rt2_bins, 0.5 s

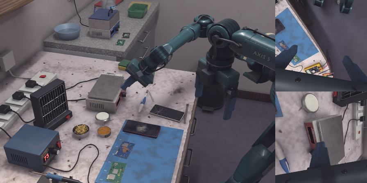R 449 -536 109, 52 -42 -74, 58 -47 67, 0. L 411 -64 306, 0 0 -100, 0 100 0, 110. Camera 940 454 819, -41 -73 -55, -87 49 0

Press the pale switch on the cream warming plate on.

0 65 82 112 131 133 116 255 128 128 128 128 128 128 0
